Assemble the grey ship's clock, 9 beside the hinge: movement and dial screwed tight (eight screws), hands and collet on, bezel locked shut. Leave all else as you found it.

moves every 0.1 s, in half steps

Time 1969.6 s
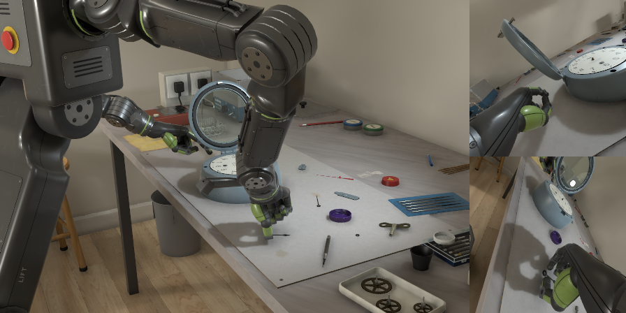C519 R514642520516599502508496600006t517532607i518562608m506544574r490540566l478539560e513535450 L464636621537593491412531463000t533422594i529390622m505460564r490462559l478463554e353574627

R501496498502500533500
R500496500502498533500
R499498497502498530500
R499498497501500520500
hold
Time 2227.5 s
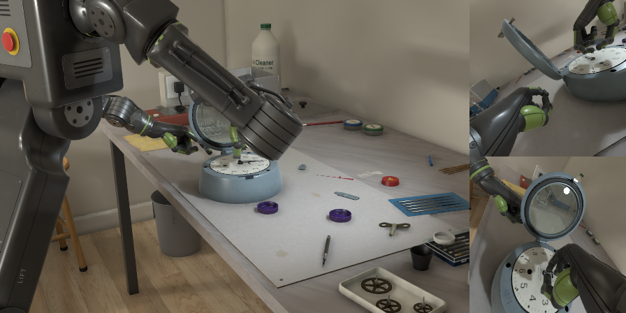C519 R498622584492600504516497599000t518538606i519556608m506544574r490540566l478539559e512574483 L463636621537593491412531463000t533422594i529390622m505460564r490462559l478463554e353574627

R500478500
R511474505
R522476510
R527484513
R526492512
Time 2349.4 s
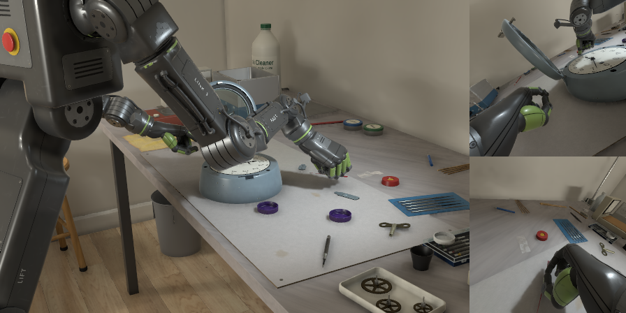C519 R557638588516594530588500453000t517539606i519551608m507543567r490541560l479540555e493590515 L463636621537593491412531463000t533422594i529390622m505460564r490462559l478463554e352574627

R499490497497488501500
R497484493494474501500
R493482488493468503500
R489484483493466503500
R489484481494466501500
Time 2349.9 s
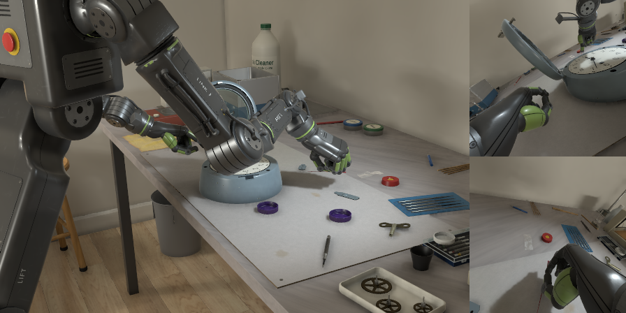C519 R556634585507596528597499476000t517539606i519551608m507543567r490541560l479540555e496590508 L463636621537593491412531463000t533422594i529390622m505460564r490462559l478463554e352574627

R485484476494466501500
R482484473494466501500
R479484469494466501500e520484441
R476486464494466501500
R472490462494464501500
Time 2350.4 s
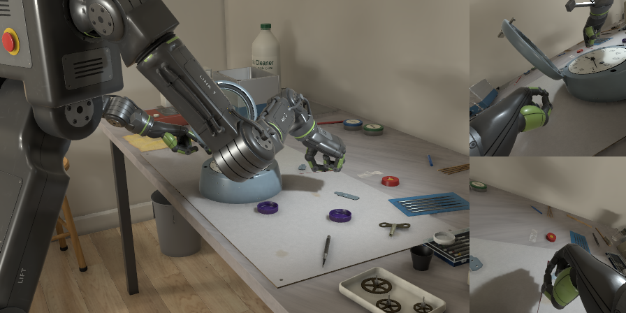C519 R550631577498597523600500509000t517539606i519551608m507543567r490541560l479540555e501587492 L463636621537593491412531463000t533422594i529390622m505460564r490462559l478463554e353574627

R471494461493464500500
R469496460494464498500
R467496456494464498500
R468496455494464498500
R465498455494464498500
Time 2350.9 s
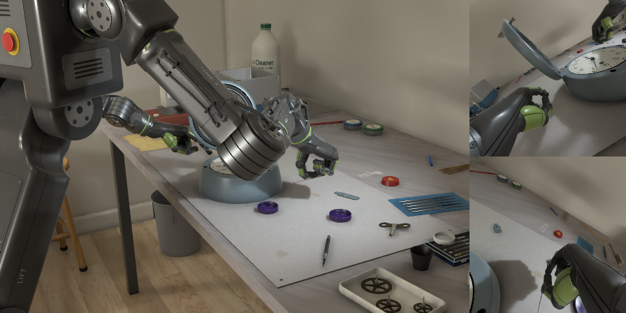C519 R541630566493599515591499542000t517539606i519551608m507543567r490541560l479540555e504579474 L463636621537593491412531463000t533422594i529390622m505460564r490462559l478463554e353574627

R463498454494464498500
R463498451495462497500e520440441
R463496451495462497500
R463496451497464498500
R463498451497464498500t501503498
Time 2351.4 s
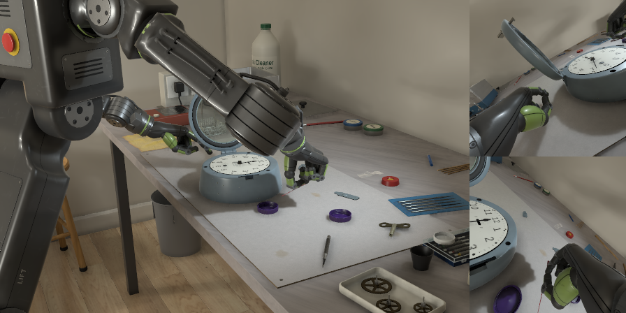C519 R531630552492599508570499571000t517539606i519551608m507543567r490541560l479540555e508563459 L463636621537593491412531463000t533422594i529390622m505460564r490462559l478463554e353574627

R462498453495464497500r500501499
R462496453496464495500l500500499
R462496453496464495500m500501499
R463498454496462495500
R464498457497464493500t500503499i501497498
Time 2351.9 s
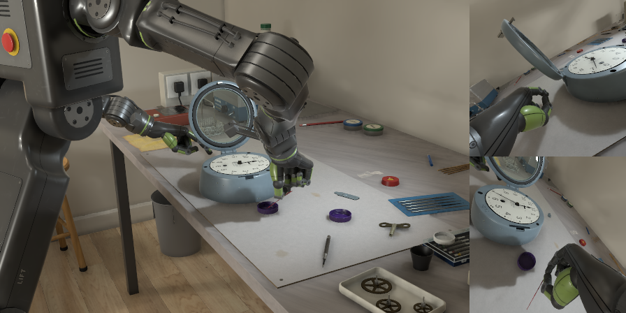C519 R522630540496600502541500591000t518539606i519552608m507544567r490542559l478540554e512544452 L463636621537593491412531463000t533422594i529390622m505460564r490462559l478463554e353574627

R466498458499464494500
R469498460499464494500
R471496461497464493500t500502499
R472496467497466493500m500500501
R472496469499466494500r500500501l501500501
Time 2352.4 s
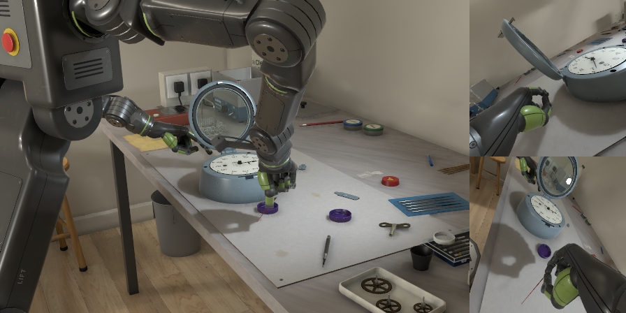C519 R514630530502600500509500600000t518539606i520551608m507544567r490542559l478540554e517529453 L464636621537593491412531463000t533422594i529390622m505460564r490462559l478463554e353574627

R474498471501466496500
R479498474500466493500
R483496479500466493500
R482496483502468494500
R489498488502468494500
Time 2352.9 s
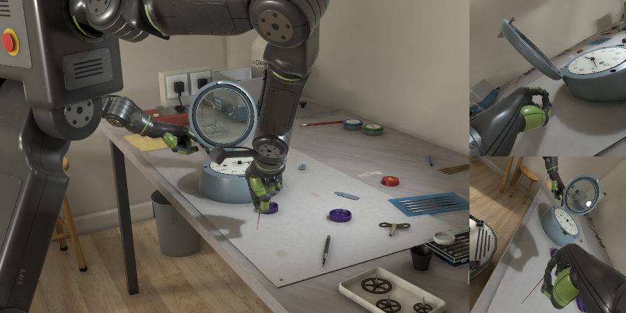C519 R509630524508600502478500597000t518539606i520551608m507544567r490542560l479540555e518522455 L464636621537593491412531463000t533422594i529390622m505460564r490462559l478463554e353574627

R493498493502470494500
R493498496499482497500
hold
hold
hold
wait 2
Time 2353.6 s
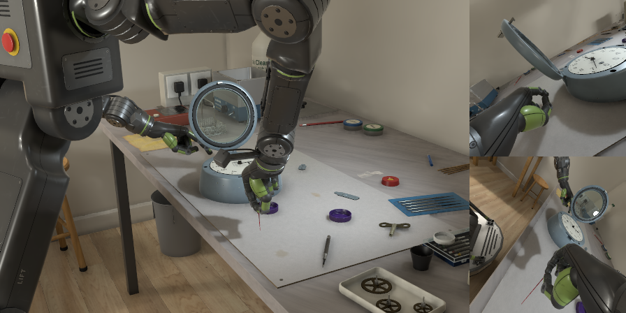C519 R509630523509600503467500594000t518539606i520551608m507544567r490542560l479540555e519521457 L464636621537593491412531463000t533422594i529390622m505460564r490462559l478463554e353574627

R498500499503500492500
R497502498506500484500
R496502499507500483500
R494504498507498478500
R494506498509498472500
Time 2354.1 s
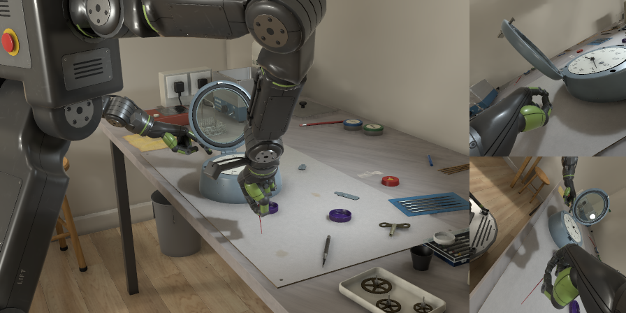C519 R509632523525597508466501594000t518539606i520551608m507544567r490542560l479540555e517524453 L463636621537593491412531463000t533422594i529390622m505460564r490462559l478463554e353574627

R493506500511500469500
R493506500512500467500
R494506498513500466500
R494508498513500466500
R494508498512500467500
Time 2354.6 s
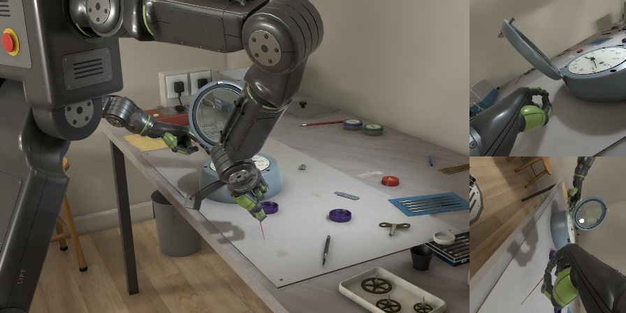C519 R509634524553583519467500594000t518539606i520551608m507544567r490542560l479540555e516531452 L463636621537593491412531463000t533422594i529390622m505460564r490462559l478463554e353574627

R495508497511500466500e494542501
R494508498511500466500
R496508499511500466500
R495510497511500466500
R496508499512500467500
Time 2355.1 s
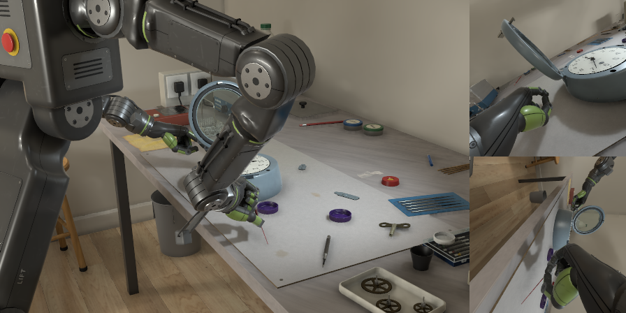C519 R509635524576560527467500594000t518539606i520551608m507544567r490542560l479540555e513544452 L463636621537593491412531463000t533422594i529390622m505460564r490462559l478463554e353574627

R494510498512500467500
R494510498511500466500
R496506499508500474500
R497502501503500488500
R500500500502500497500
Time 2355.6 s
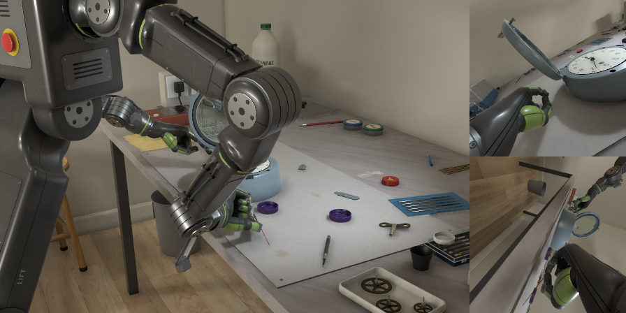C519 R509637524586541530467500594000t518539606i520551608m507544567r490542560l479540555e508555453 L463635621537593491412531463000t533422594i529390622m505460564r490462559l478463554e353574627

hold
R497498501
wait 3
R497498501
hold
hold
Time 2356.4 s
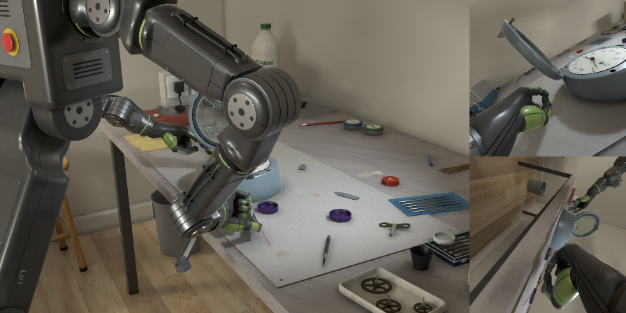C519 R509637524586541530467500594000t518539606i520551608m507544567r490542560l479540555e508556453 L463636621537593491412531463000t533422594i529390622m505460564r490462559l478463554e353574627

hold
hold
hold
hold
hold
hold
R500498500
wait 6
R497502501501500496500
R497506501502500494500
R498508499503500492500
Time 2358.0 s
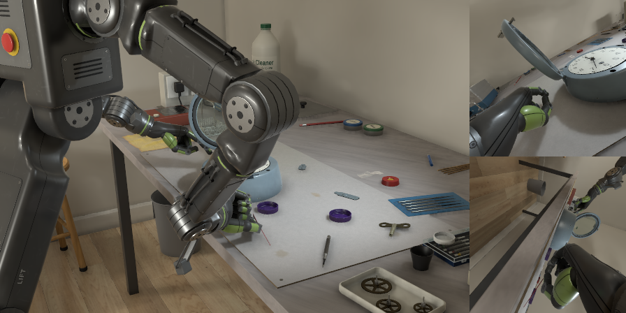C519 R509637524587539531467500594000t518539606i520551608m507544567r490542560l479540555e507557453 L463636621537593491412531463000t533422594i529390622m505460564r490462559l478463554e353574627

R498508499503500492500
R497506501
R498502499501500496500
R498500499
R498500499500500500500
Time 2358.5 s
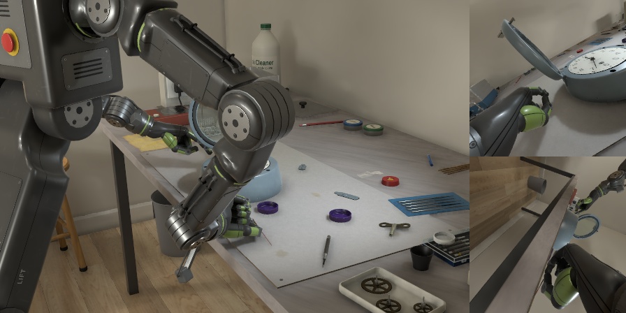C519 R509639524589534531467500594000t517539606i520551608m507544567r490542560l479540555e506560453 L463636621537593491412531463000t533422594i529390622m505460564r490462559l478463554e353574627

hold
hold
R499498502
hold
hold
R498500499
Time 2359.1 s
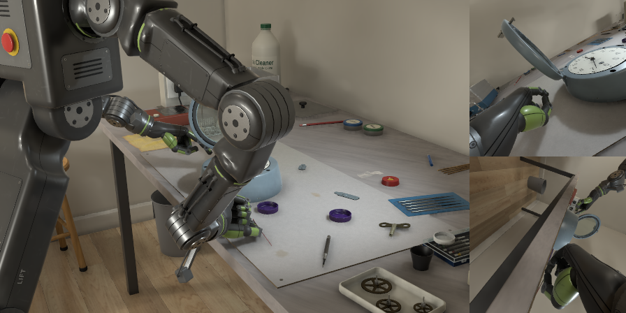C519 R509639524589534531467500594000t517539606i520551608m507544567r490542560l479540555e506560453 L463636621537593491412531463000t533422594i529390622m505460564r490462559l478463554e353574627

hold
R497500501
R497500501
hold
R500500500
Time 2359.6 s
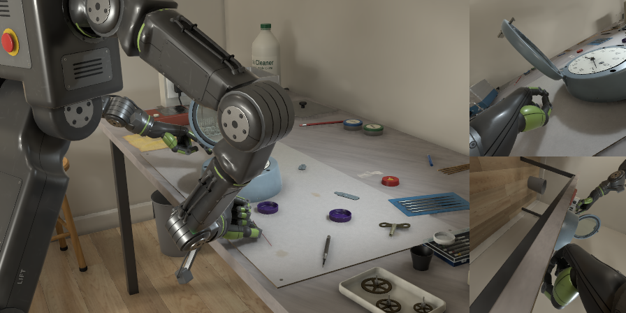C519 R509640524589534531467500594000t517539606i520551608m507544567r490542560l479540555e506560453 L463636621537593491412531463000t533422594i529390622m505460564r490462559l478463554e353574627

R500502500
hold
R497500501
hold
hold
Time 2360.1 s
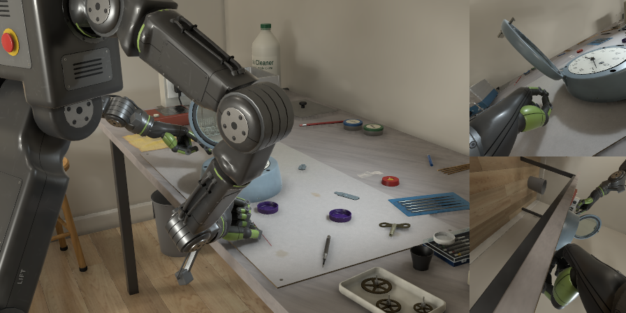C519 R509640524589534531467500594000t517539606i520551608m507544567r490542560l479540555e506561453 L463636621537593491412531463000t533422594i529390622m505460564r490462559l478463554e353574627

hold
hold
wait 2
Rt500501500i499501500m500499503r500500502l500500502
Rt500499500i499502500m500499505r500498503l500499503
Rt500494500i499508500m500500502r500498503l500498503
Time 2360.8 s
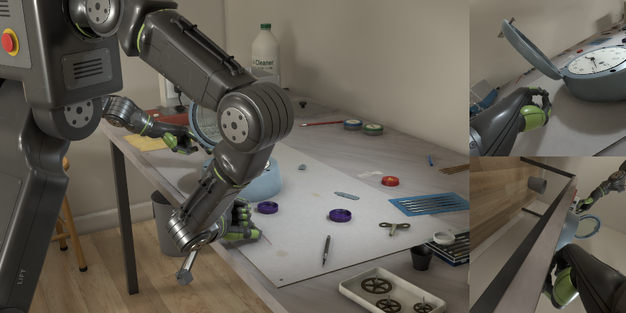C519 R509640524589534531467500594000t517539606i519553608m507543570r490541562l478540557e506561453 L463636621537593491412531463000t533422594i529390622m505460564r490462559l478463554e353574627

Rt500495500m500500502r500499503l500499503
Rm499500502
hold
Rm500500502r500500501
Rl501500500
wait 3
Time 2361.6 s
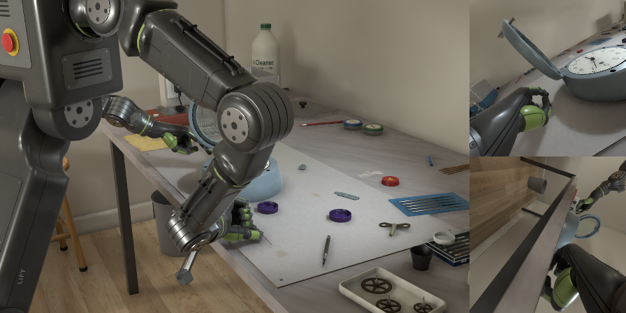C519 R509640524589534531467500594002t517534606i518560608m506543574r490540566l479539559e506561453 L463636621537593491412531463000t533422594i529390622m505460564r490462559l478463554e353574627

Re487502487
Re475502476
R497500498e472502474
Re470504473
Re467504473
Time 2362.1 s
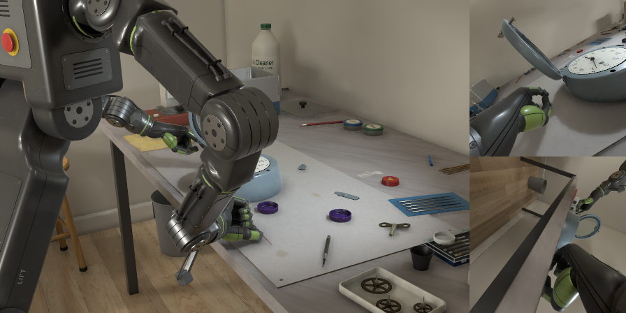C519 R509641524589534531467500594002t517534606i518560608m506543574r490540566l479539559e500561448 L463636621537593491412531463000t533422594i529390622m505460564r490462559l478463554e353574627

Re466504475
Re463504473
Re460506473
Re456506476
Re452508475
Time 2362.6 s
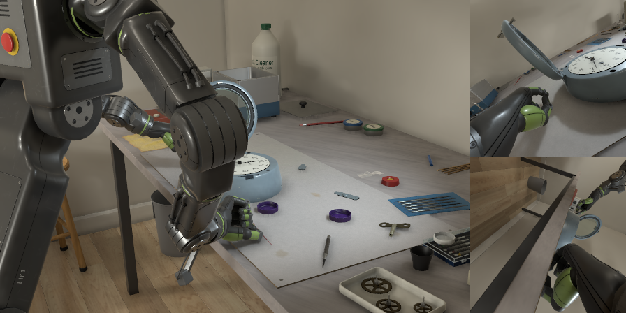C519 R509640524589534531467500594002t517534606i518560608m506543574r490540566l479539559e489563441 L463635621537593491412531463000t533422594i529390622m505460564r490462559l478463554e353574627

Re448510477
Re447510479
Re443510481
Re441512484
Re440512489
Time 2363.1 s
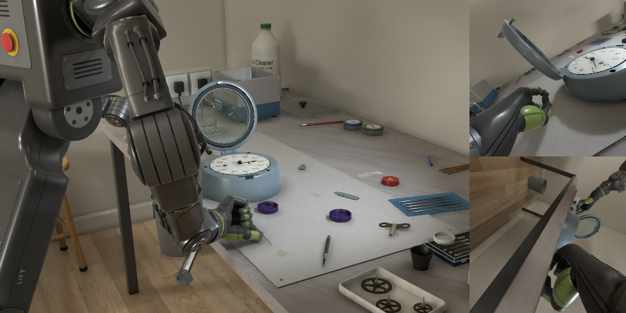C519 R509640524589534531467500594002t517534606i518560608m506543574r490540566l479539559e474565435 L463635621537593491412531463000t533422594i529390622m505460564r490462559l478463554e353574627

Re441512492
Re443512496
Re448512499
R496496499
R494494498e483500496
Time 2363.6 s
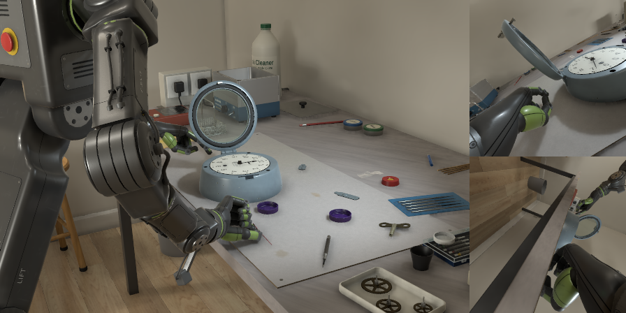C519 R508640523589534531467500594002t517534606i518560608m506543574r490540566l479539559e461568434 L463635621537593491412531463000t533422594i529390622m505460564r490462559l478463554e353574627

R494488498497500508500
R494480498495500518500
R496478499491500528500
R499480502489500531500
R501482503488500533500
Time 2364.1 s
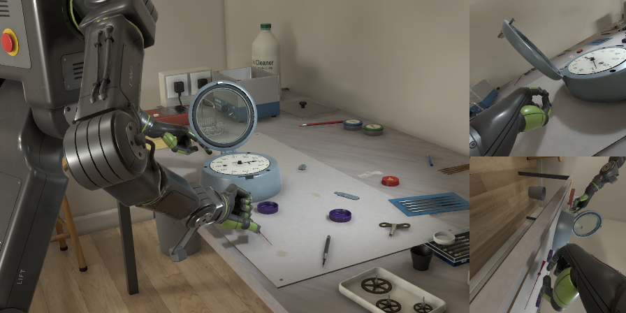C519 R507637523579555528467500594002t517534606i518560608m506543574r490540566l479539559e456564431 L463635621537593491412531463000t533422594i529390622m505460564r490462559l478463554e353574627

R499480504488500535500
R498482503488500535500e411546539
R502488501488500535500e467536531
R507492500486500536500e510528521
R511494502486500536500
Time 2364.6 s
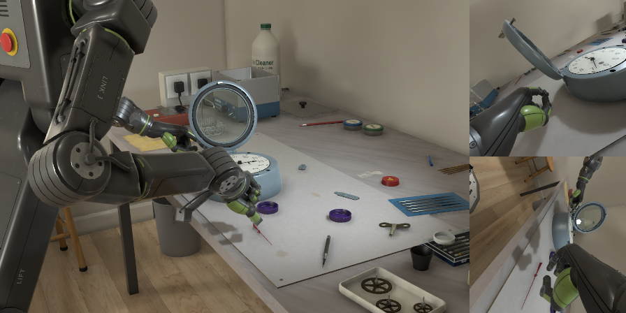C519 R507634523556580520467500594002t517534606i518560608m506543574r490540566l479539559e441573438 L463635621537593491412531463000t533422594i529390622m505460564r490462559l478463554e353574627

R514496504487500534500
R514498504488500535500
R513498506488500535500
R513498506487500534500
R513498506487500534500e584498508
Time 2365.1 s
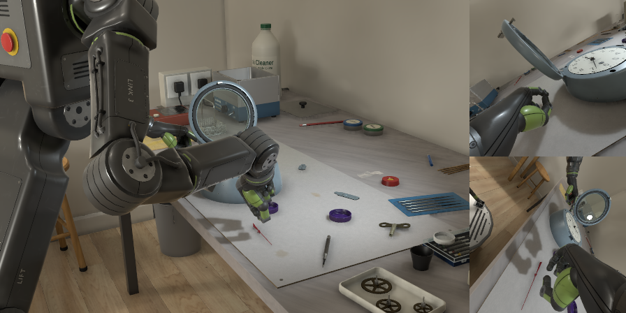C519 R510634524527596509467500594002t517534606i518560608m506543574r490540566l479539559e458578441 L463635621537593491412531463000t533422594i529390622m505460564r490462559l478463554e353574627

R514498504488500535500e589490507
R514500504488500535500e581492516
R514500504488500533500
R509498504492500523500
hold
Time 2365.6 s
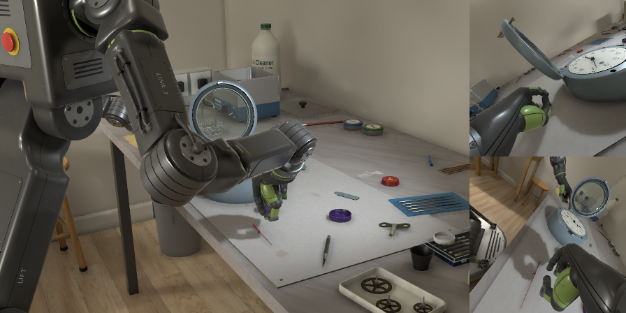C519 R513635525500600500467500594002t517534606i518560608m506543574r490540566l479539559e477576445 L464636621537593491412531463000t533422594i529390622m505460564r490462559l478463554e353574627

hold
hold
hold
hold
hold
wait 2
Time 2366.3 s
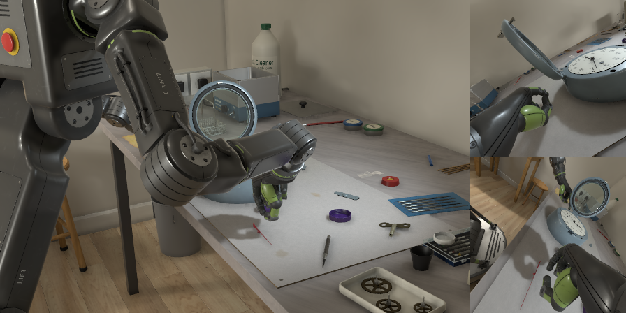C519 R512635525500600500467500594002t517534606i518560608m506543574r490540566l479539559e478576445 L463636621537593491412531463000t533422594i529390622m505460564r490462559l478463554e353574627

R493504510502498501500t500504500i500495500
R490512522
R488516528504498501500t500504500i500495500
R489514527504498501500i501495500
R488514521504498501500
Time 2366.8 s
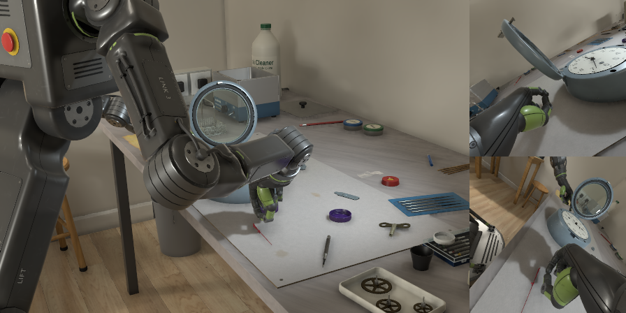C519 R510639531499600503465497594000t517539606i519553608m507543574r490540566l479539559e478579449 L463636621537593491412531463000t533422594i529390622m505460564r490462559l478463554e353574627

R489512517t500503500
R492510509t500504500
R494508501t500502500
R495504497t500501499i500496498m500500499r500500499l500500499
R493502496m500500497r500500497l500500498
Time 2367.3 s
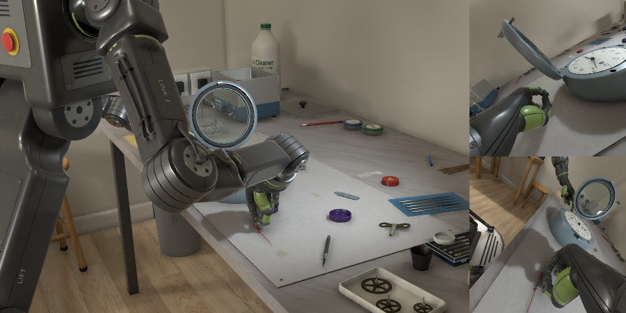C519 R509641532499600504465496594000t517540607i519552608m507543573r490540565l479539559e477581450 L463636621537593491412531463000t533422594i529390622m505460564r490462559l478463554e353574627

R494500498t501502498m500500497l500500497
R494500498m500500497r500500497
R494500498m500500497r500501498l500501498
R494498498
R494498498r500501499
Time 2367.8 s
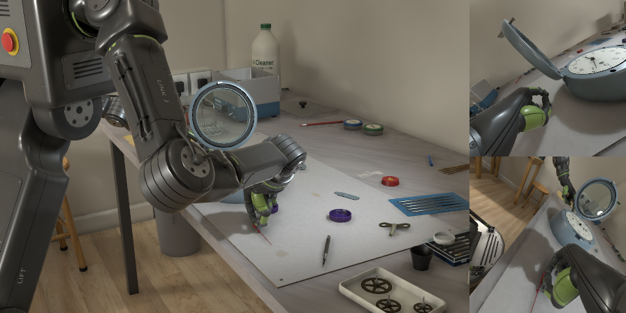C519 R507642532499600504465496594000t518540606i519551608m507544569r490541561l478540556e476581450 L463636621537593491412531463000t533422594i529390622m505460564r490462559l478463554e353574627

hold
R497496498t500502499i500498499
R497494498500498500500
R496494499l501500499
R494494498
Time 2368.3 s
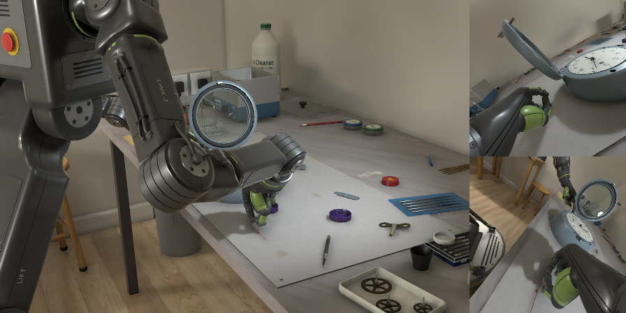C519 R507641532499600504464496593000t517540606i519551608m507543569r490541561l479540555e476581449 L463636621537593491412531463000t533422594i529390622m505460564r490462559l478463554e353574627

R492494497i501497498
R492494497
R494496498
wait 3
Ri500498499
hold
hold
R498500499t500501499
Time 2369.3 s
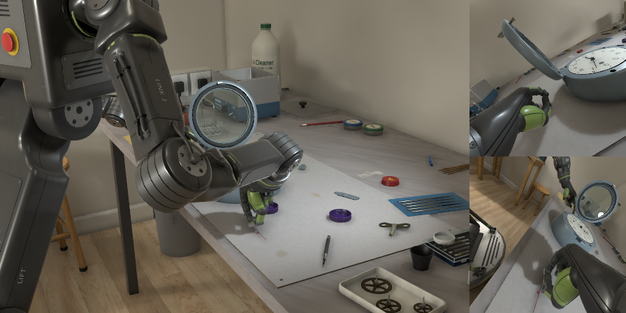C519 R505640531499600504464496593000t517540606i519551608m507543569r490541561l479540555e475580448 L463636621537593491412531463000t533422594i529390622m505460564r490462559l478463554e353574627

R498504499
R497504501i500499499
R497502501
R498502499
R498504499
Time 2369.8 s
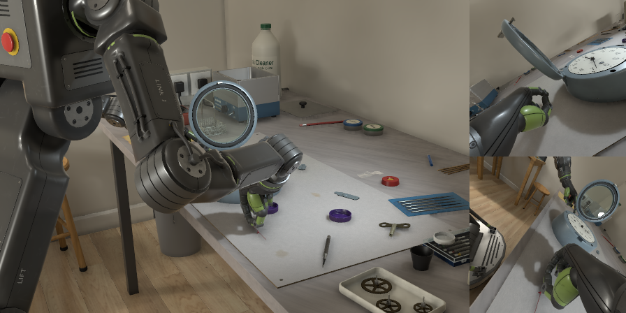C519 R505642531499600504464496593000t517539606i519551608m507543569r490541561l479540555e475580448 L463636621537593491412531463000t533422594i529390622m505460564r490462559l478463554e353574627

hold
R497502498
hold
R498502499i501498499
hold
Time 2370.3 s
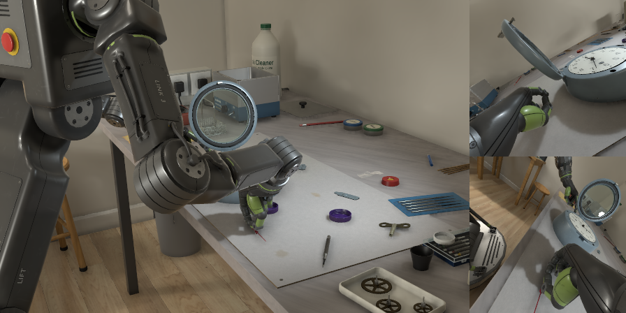C519 R505643531499600504464496593000t517539606i519551608m507543569r490541561l479540555e474581449 L463636621537593491412531463000t533422594i529390622m505460564r490462559l478463554e353574627

Rt500502499
Rt501503499
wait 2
R497496501t500502499
R497494501
R498492499
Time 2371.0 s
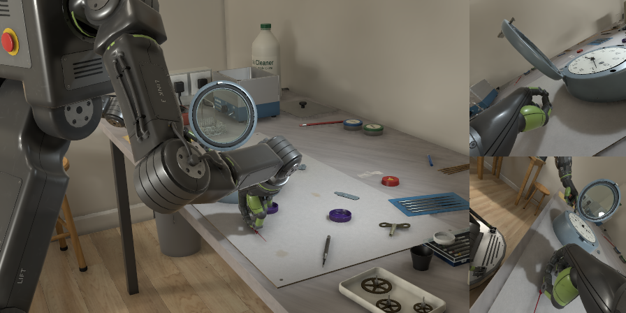C519 R505642531499600504464496593000t517540606i520551608m507543569r490541561l479540555e474581449 L463636621537593491412531463000t533422594i529390622m505460564r490462559l478463554e353574627

R500490500
R502488501
R504486501
R509486504
R514488507
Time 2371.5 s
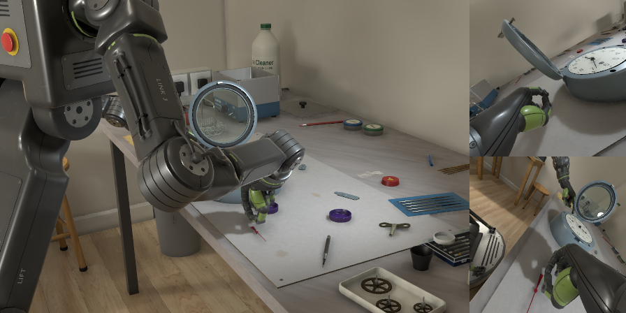C519 R507639532499600504464496593000t517540606i520551608m507543569r490541561l479540555e476580448 L463636621537593491412531463000t533422594i529390622m505460564r490462559l478463554e353574627

R517492507
R516494506t500501499
R508496503
R502498501
hold
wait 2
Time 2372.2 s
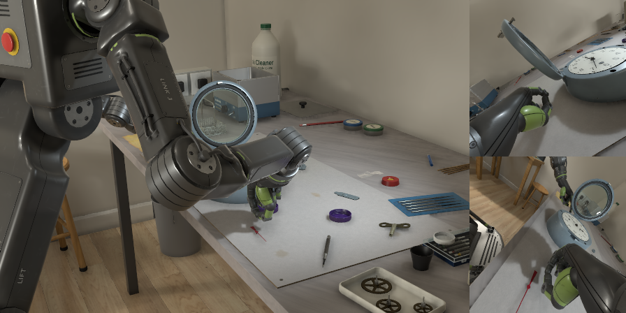C519 R510639533499600504464496593000t517539606i520551608m507543569r490541561l479540555e479580450 L463636621537593491412531463000t533422594i529390622m505460564r490462559l478463554e353574627

hold
hold
R498496496500516500500i500499499
R497494491501530498500t500498500i499503500m500500502r500500502l500500502
R496492488499536497500t500495500i499508500m500500505l500499504
R496492488499536497500t500494500i499509500m500500505r500500502l500499504
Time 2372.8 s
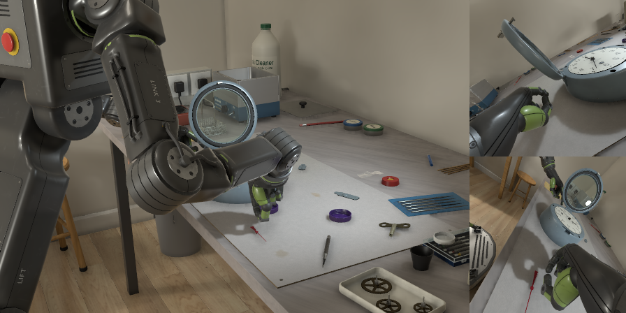C519 R510638531500600504485496599000t517536606i519556608m507543572r490541563l479539558e472580447 L463636621537593491412531463000t533422594i529390622m505460564r490462559l478463554e353574627

R498494489499536497500t500496501i499506500r500500502
R497494491499536497500t500499501i499502500r500500502
R497494491499536497500r500500502
R498494489499536497500
R498494489499534497500r500499501
